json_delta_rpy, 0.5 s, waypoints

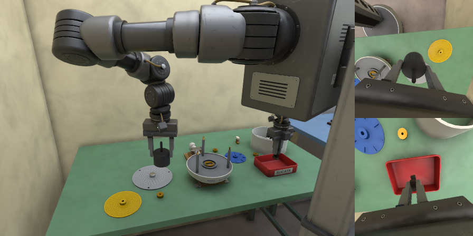R 197 -244 96, 0 0 -100, -31 -95 0, 13. L 341 309 221, 0 0 -100, 68 73 0, 57. Base. Camera -210 676 596, 73 -58 -35, -62 -78 0

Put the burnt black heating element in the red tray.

{"right": {"position": {"x": -0.1, "y": -0.1, "z": -27.9}, "rotation": {"roll": 0.0, "pitch": 0.0, "yaw": 0.2}, "grip": 0.00}, "left": {"position": {"x": -0.4, "y": -1.0, "z": 0.4}, "grip": 0.43}, "base": {"forward": 0.1, "left": 0.0, "turn_left": 0.0}}
